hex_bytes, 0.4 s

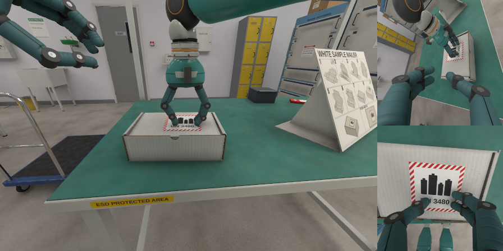R -7 145 339, 0 100 1, 99 -1 13, 41, tips 0 -29 145, 12 30 147, -12 28 147. L -173 -13 271, 58 54 61, 8 71 -70, 22, tips 0 20 146, 12 -19 147, -12 -19 147. Base. Head 0 26. Camera 238, 0 43 90, 100 0 0

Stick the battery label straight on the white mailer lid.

76F7678097F781270CACF8008008008007F1800800800800800800800800800800D3E800800800800800800800800800800800800800800
